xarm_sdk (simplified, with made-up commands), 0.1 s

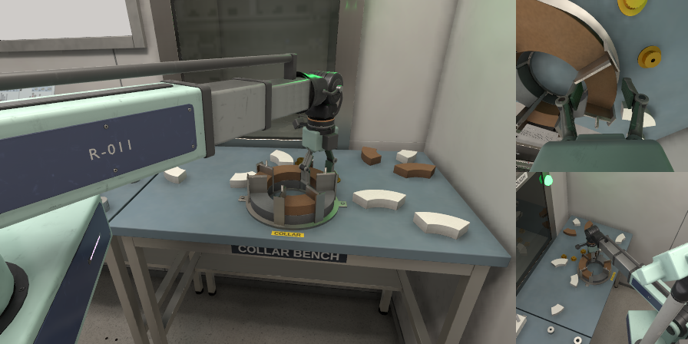R 604 404 810, 0 0 -100, 96 30 0, 66. Base. Camera 311 -239 1174, 18 88 -45, 97 -22 -4
arm.set_servo_cartesian([604.3, 403.7, 809.8, 180.0, 0.0, 107.2])
arm.set_gripper_position(581)
base.move(0.0, 0.0, 0.0)

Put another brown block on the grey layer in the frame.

arm.set_servo_cartesian([604.3, 403.7, 830.8, 179.9, 0.0, 107.2])
base.move(-0.1, 0.1, 0.0)
